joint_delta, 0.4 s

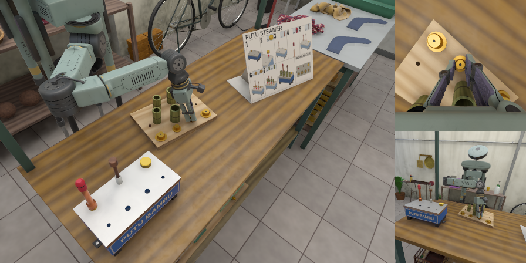R joints 50 95 -83 125 -95 81 46, 671 122 60, 26 15 -95, 49 -87 0, 21. Torso joints 618. Base. Camera 1125 -448 781, -39 54 -75, 76 65 7

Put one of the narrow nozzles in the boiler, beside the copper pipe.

R523540570474570539496494 B500500500
